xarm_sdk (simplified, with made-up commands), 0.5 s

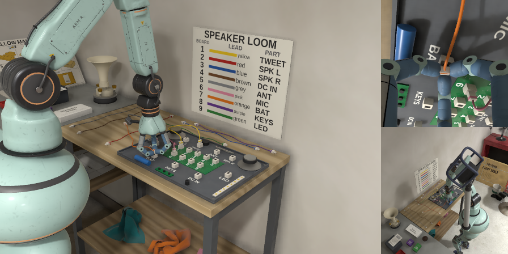R 348 -65 23, 7 -4 -100, 98 -18 7, 7, tips 0 -13 132, 11 8 132, -8 5 129. Base. Camera -412 -900 603, 69 61 -39, 67 -74 2
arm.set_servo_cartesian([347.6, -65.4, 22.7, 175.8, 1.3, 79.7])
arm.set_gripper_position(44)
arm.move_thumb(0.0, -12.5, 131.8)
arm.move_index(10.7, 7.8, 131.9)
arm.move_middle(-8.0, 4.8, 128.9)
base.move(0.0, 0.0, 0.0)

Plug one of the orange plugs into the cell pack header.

arm.set_servo_cartesian([346.9, -57.4, 28.4, 178.0, -1.2, 75.5])
arm.set_gripper_position(0)
arm.move_thumb(0.0, -6.6, 128.1)
arm.move_index(3.0, 1.4, 126.1)
arm.move_middle(-4.4, 2.6, 127.4)
base.move(0.0, -0.1, 0.0)
